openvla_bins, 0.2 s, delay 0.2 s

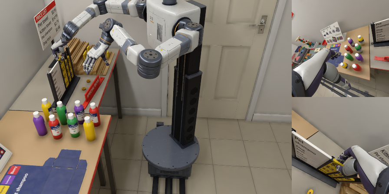R -544 -242 1701, 2 79 61, -100 -3 6, 3, tips 15 36 124, 24 54 125, 6 54 125, -10 40 62, -20 38 55. L -250 -154 1370, 2 79 61, 86 -33 40, 96, tips 15 12 123, 21 -106 124, 4 -106 125, -13 -107 122, -28 -104 102. Base. Camera 1855, -2 -79 -61

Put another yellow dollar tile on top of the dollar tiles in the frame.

128 128 128 128 128 128 39 128 123 128 128 135 128 128 135 128 128 128 128 128 128 128 128 128 128 128 128 128 255 128 128 128 128 128 128 128 128 128 128 128 128 128 128 128 128 128 128
